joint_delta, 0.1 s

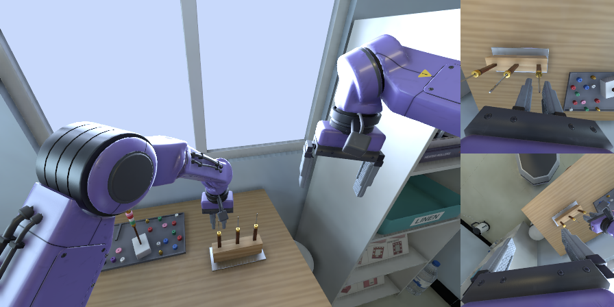R joints 140 24 69 80 90 125 -173, 478 -101 449, 0 0 -100, 0 100 0, 94. L joints 140 -7 6 90 18 -57 40, 548 164 168, 0 -1 -100, -29 96 -1, 23. Torso joints 718. Base. Camera 137 22 698, 83 21 -51, 24 -97 0

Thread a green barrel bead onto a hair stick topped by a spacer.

R500499500500500500501500 L501557485461475445425500 B500500500
